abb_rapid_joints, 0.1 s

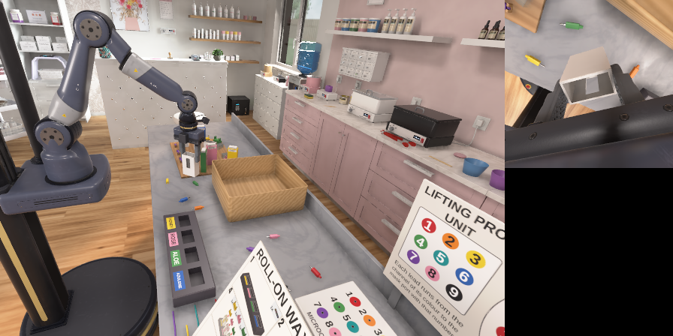R joints 8 33 92 1 55 -55, 490 -61 166, 0 1 -100, 72 -69 0, 57. Torso joints 581. Base. Camera 348 -1033 645, 35 81 -47, 93 -36 7
MoveAbsJ [8.4,33.2,91.7,0.6,54.8,-54.8], vmax, fine, tool0;
g_MoveTo 57.1;
Set_torso [580.6];
Set_base [0.0,0.0,0.0];

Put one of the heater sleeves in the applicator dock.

MoveAbsJ [16.2,33.4,90.2,0.1,56.5,-55.3], vmax, fine, tool0;
g_MoveTo 46.0;
Set_base [0.0,0.1,0.0];
